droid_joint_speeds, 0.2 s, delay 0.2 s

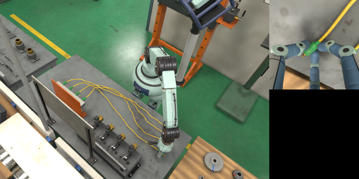R joints -45 45 84 -8 45 -139, 395 413 869, 1 0 -100, -99 -16 -1, 13, tips 0 -17 147, 12 9 145, -8 7 143. Torso joints 280. Base. Camera 981 514 2117, -53 -33 -78, -63 77 10

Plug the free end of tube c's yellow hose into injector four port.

[0.02, -0.15, 0.05, 0.06, 0.08, 0.65, 1.00, 0.000, -0.005, 0.005, -0.023, 0.019, -0.004, 0.032, -0.004, -0.013, 0.000, 0.000, 0.000, 0.00]
